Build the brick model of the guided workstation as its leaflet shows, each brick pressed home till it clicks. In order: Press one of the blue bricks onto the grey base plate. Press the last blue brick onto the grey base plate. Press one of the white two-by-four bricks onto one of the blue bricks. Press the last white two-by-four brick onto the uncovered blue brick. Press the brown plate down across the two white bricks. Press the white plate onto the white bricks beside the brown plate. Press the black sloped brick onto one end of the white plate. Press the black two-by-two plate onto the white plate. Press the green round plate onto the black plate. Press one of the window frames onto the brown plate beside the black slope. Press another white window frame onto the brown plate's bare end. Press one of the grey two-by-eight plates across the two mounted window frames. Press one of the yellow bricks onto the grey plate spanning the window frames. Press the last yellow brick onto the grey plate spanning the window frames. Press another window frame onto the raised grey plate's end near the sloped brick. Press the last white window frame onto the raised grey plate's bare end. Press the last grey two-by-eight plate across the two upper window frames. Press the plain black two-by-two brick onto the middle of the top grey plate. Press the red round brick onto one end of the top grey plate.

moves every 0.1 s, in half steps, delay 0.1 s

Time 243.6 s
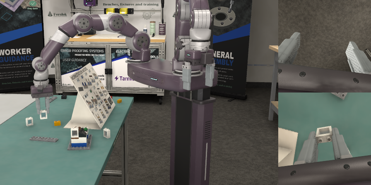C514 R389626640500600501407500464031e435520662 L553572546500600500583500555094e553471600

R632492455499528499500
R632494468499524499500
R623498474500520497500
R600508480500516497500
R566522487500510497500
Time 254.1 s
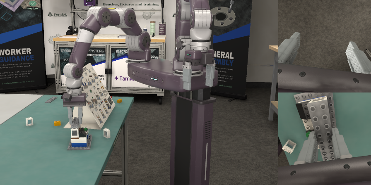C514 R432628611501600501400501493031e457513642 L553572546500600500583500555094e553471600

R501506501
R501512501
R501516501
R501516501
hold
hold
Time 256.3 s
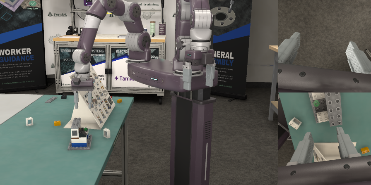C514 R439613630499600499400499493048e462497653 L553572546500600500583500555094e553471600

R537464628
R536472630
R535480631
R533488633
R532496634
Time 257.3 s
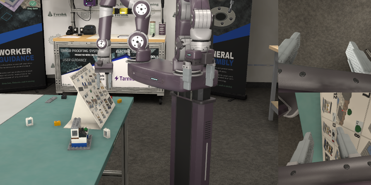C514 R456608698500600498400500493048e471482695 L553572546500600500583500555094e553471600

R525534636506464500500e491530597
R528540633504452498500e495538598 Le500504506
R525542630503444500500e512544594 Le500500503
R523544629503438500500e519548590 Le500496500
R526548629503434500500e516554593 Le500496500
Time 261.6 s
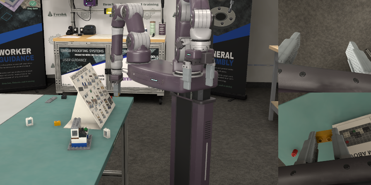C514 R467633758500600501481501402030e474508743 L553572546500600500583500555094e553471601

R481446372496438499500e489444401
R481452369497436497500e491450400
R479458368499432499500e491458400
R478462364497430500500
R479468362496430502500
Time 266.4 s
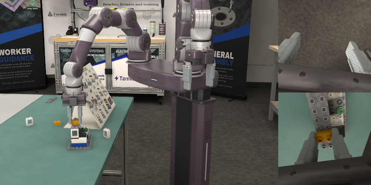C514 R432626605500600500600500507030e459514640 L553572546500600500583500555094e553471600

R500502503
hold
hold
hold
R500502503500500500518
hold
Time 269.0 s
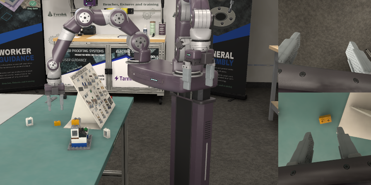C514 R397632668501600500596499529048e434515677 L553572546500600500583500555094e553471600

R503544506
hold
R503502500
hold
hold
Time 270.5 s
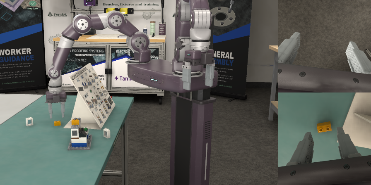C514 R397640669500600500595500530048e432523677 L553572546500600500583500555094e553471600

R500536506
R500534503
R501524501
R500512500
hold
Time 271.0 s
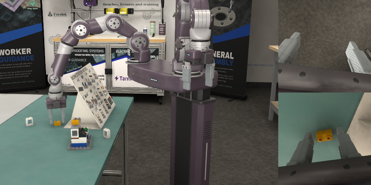C514 R397648670500600500595499531048e429530677 L553572546500600500583500555094e553471601

R501500501
hold
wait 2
R500498500499500501460
R501498501499500501460
R503498500500500500460
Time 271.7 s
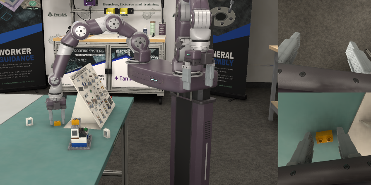C514 R397649670500600500595500531047e429531677 L553572546500600500583500555094e553471600

R503498500500500500490
R501484490500500500490
R497462473500502500490
R493448439500504500500
R488448403500508500500
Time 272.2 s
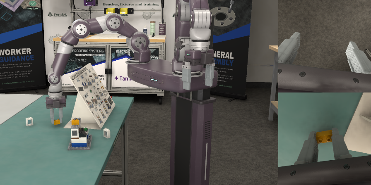C514 R396646667500600500595500530030e430528676 L553572546500600500583500555094e553471600

R491450379499510499500
R499450370499512499500
R522450380499512499500
R551446390497514500500
R583446411497514500500
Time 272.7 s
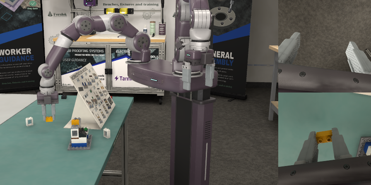C514 R396632637500600501598500521030e437523659 L553572546500600500583500555094e553471601

R609450437499512499500
R617456455500512497500
R617464466500510497500
R597482477500508497500
R563506487
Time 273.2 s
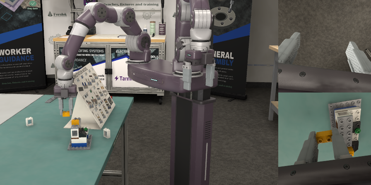C514 R423620620499600500600501510030e454507649 L553572546500600500583500555094e553471601

R532516494
hold
R503502503
hold
hold
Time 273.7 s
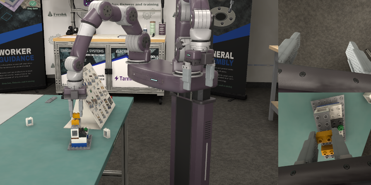C514 R431622617500600500600500508030e458507647 L553572546500600500583500555094e553471600

R500504503
R500508503
R500510503499502501500
R501508501
R501506501
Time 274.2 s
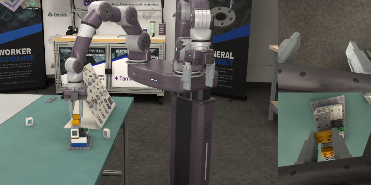C514 R431623617500600500600500507030e458508647 L553572546500600500583500555094e553471600

R500504503
hold
hold
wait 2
R501504501
R501510501
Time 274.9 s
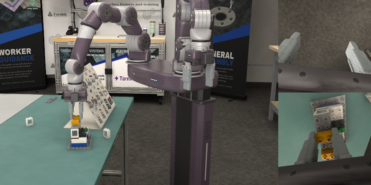C514 R431624617499600500600501507030e457509646 L553572546500600500583500555094e553471600

R501512501
R500510503
hold
hold
R500504503
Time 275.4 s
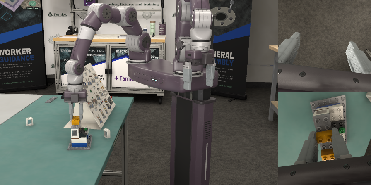C514 R431625617499600500600501507030e457510646 L553572546500600500583500555094e553471600

R500500503
hold
hold
hold
R501500501500500500518
hold
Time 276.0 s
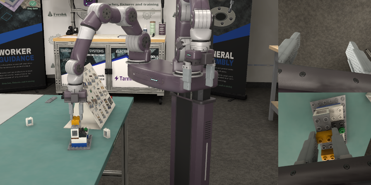C514 R431625617499600500600501507030e457510646 L553572546500600500583500555094e553471601

hold
R500498503
R504482504
R513456506
R540452515499516499500
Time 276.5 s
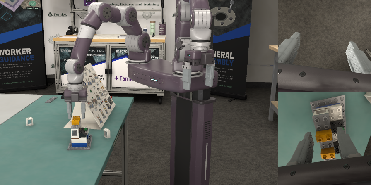C514 R432623618499600500600501507048e458509646 L553572546500600500583500555094e553471601

R583472527499544499500
R612498537500568497500
R619516538500584497500
R602540533500584497500
R575566527500574497500
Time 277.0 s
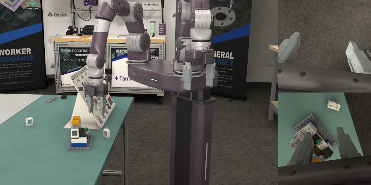C514 R456621625499600500589500455048e470499649 L553572546500600500583500555094e553471600

R543574518500556497500
R520564508500534500500
R507542504500516500500
R503518503
hold
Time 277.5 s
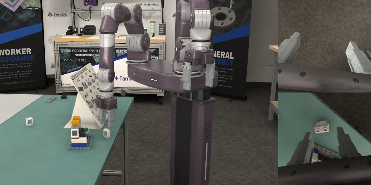C514 R464636628500600500568501426048e472510641 L553572546500600500583500555094e553471601

hold
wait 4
R499500501
hold
hold
hold
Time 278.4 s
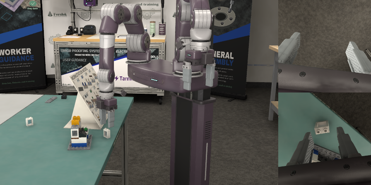C514 R464636628500600500568500426048e471510641 L553572546500600500583500555094e553471600

R498510509
R496524513499502499500
R496532510e493532499 Le500498500
R499534504e497534500 Le500496500
R500524503e498526496
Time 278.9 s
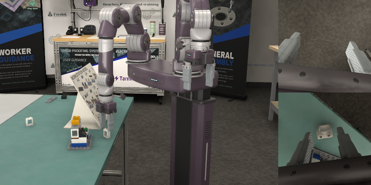C514 R463642629500600500567500426048e470515641 L553572546500600500583500555094e553471600

R500512503e500514494
R500504503e503506497
Re501502499
hold
hold
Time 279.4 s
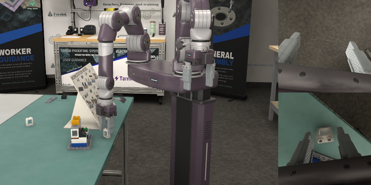C514 R463644629500600500567500426048e469518640 L553572546500600500583500555094e553471600

hold
R500498500500500500460
R500498500500500500460
R500500503500500500460
R500500503500500500490
R499484499500498500490
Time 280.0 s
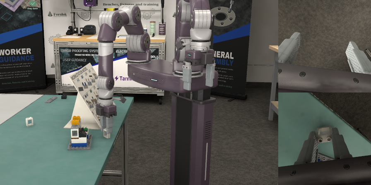C514 R463644629500600500567500426031e469518640 L553572546500600500583500555094e553471600

R495456490500496500490
R486438468499484501500
R470432438501466501500
R459434411501450501500
R454442402500440500500
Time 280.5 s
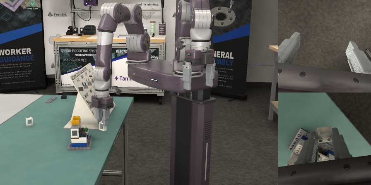C514 R459631619500600500579500439031e471509642 L553572546500600500583500555094e553471600

R446442402500434500500
R436442413500434500500
R426444436499440501500
R418452469499450501500
R426474495499464501500
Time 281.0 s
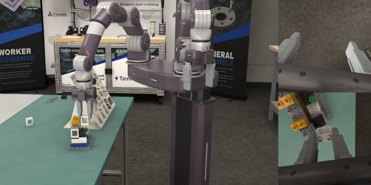C514 R442616597500600500600500493031e467508638 L553572546500600500583500555094e553471600

R452504505499480501500
R476518505500490503500
hold
hold
hold
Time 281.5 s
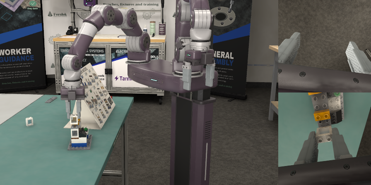C514 R433617597500600500600500507031e461511639 L553572546500600500583500555094e553471600

hold
hold
R500504503500500497500
R500510503
R500512503
R500508503
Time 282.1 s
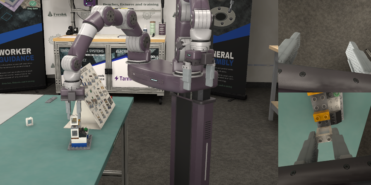C514 R433618597501600500600499507031e461512638 L553572546500600500583500555094e553471600

R500504503
R500504503
hold
hold
hold
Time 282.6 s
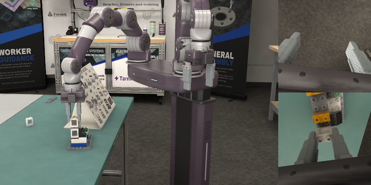C514 R433620597501600500600499507031e461514638 L553572546500600500583500555094e553471600

R500504503
R500510503
R500512503
R500512503
hold
hold
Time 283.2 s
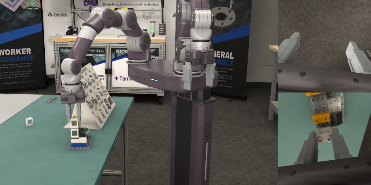C514 R433621597501600500600499507031e460514638 L553572546500600500583500555094e553471600

R500506503
R500502503
hold
hold
hold
R500502503500500500517
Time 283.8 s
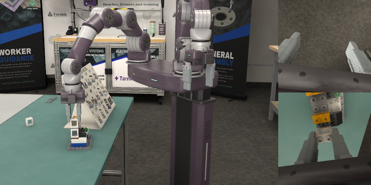C514 R433621597501600500600499507031e460514638 L553572546500600500583500555094e553471600

hold
hold
hold
R499482504
R492456509499500501500
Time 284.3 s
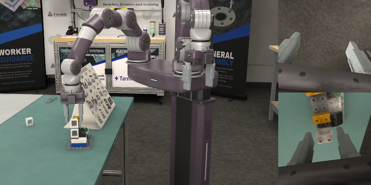C514 R432621597501600500600499507048e460515638 L553572546500600500583500555094e553471600

R467450527499494501500
R431466556500484500500
R404486573500474500500
R396496579501468501500
R394498582501464501500
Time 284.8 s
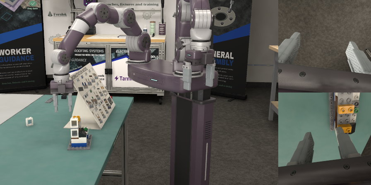C514 R416613609501600499598500521048e454509645 L553572546500600500583500555094e553471600

R398500580501462501500
R402514578501460501500
R407540573501462501500
R426568557500466503500
R454586536500470503500
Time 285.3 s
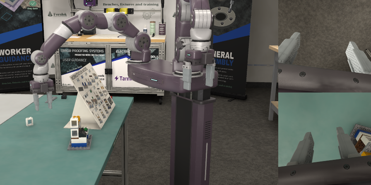C514 R391619629501600500585499553048e439517656 L553572546500600500583500555094e553471600

R475584518500478503500
R490568508500486503500
R499544504500492503500
R501518501
hold
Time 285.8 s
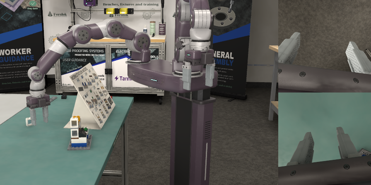C514 R386636633501600500575499566048e432534658 L553572546500600500583500555094e553471600

R500498500499500501500
hold
R501500501
B500496500
B500486500
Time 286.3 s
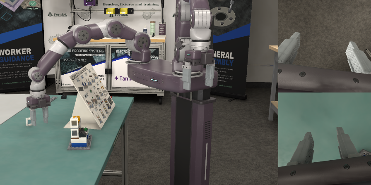C514 R386636633500600500575500566048e433534658 L553572546500600500583500555094e553471600

B500471499
B500457499
B500447499
B500442499
B500443498
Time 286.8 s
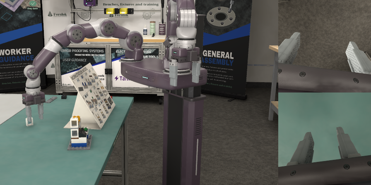C514 R374636650500600500576500566048e423534672 L541572563500600500584500555094e543471615

B500449498
B500458499
B500471500
B500486500
hold
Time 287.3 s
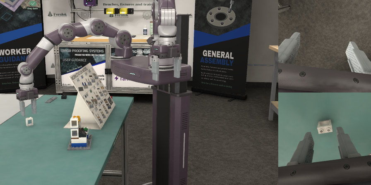C514 R361637670500600499576500565048e409534693 L527572582500600500584500555094e529471635

hold
hold
hold
hold
hold
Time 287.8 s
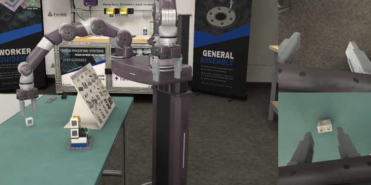C514 R361636669500600500576500565048e408534694 L528572581500600500584500554094e528471636

hold
hold
R500508503
R500522506
R500532506
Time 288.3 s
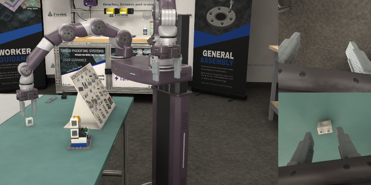C514 R361638669500600500576500565048e408535694 L528572581500600500584500555094e528471636

R500534503
R501524501
R501512501
hold
hold
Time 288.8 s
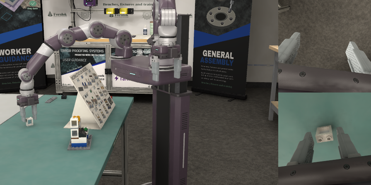C514 R361645670500600500576500565048e407541694 L528572581500600500584500555094e528471636

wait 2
R501498501500500500460
R501498501500500500460
R501498501500500500461
hold
R503496497
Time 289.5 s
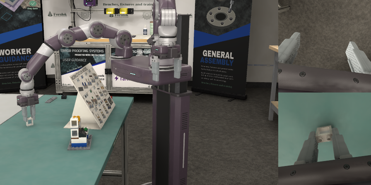C514 R361644670500600500576500565031e407541694 L528572581500600500584500555094e528471636

R509476481500502500500
R521454459500506500500
R536448425500512500500
R550452394500518500500
R556458381500524500500
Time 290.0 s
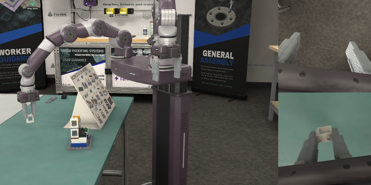C514 R366636657500600500580500560031e411535689 L528572581500600500584500555094e528471636

R562460381500528500500
R577458391499530499500
R593456406499530499500
R613454432499530499500
R625456457499532499500
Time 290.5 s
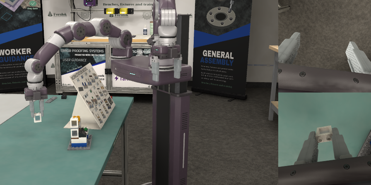C514 R387625628499600501593500537031e424531673 L528572581500600500584500554094e528471636

R632458482499530499500
R634460498500528497500
R629466504500524497500
R616474506500518497500
R584496506500512497500
